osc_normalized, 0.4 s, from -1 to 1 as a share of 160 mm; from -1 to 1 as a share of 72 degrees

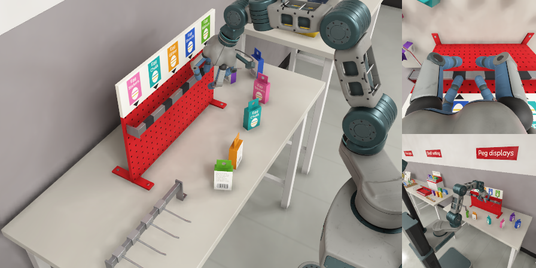R 662 -160 253, 36 -1 -93, 68 69 26, 48, tips 0 -33 157, 33 0 157, 0 33 157, -34 0 157. Base. Camera 95 866 1073, 37 -64 -67, -87 -50 0

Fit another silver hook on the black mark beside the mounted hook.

[-0.171, 0.565, -0.137, 0.000, 0.021, -0.001, 0.41, 0.000, 0.000, 0.000, 0.000, 0.000, 0.000, 0.000, 0.000, 0.000, 0.000, 0.000, 0.000, 0.000, 0.000, 0.000]
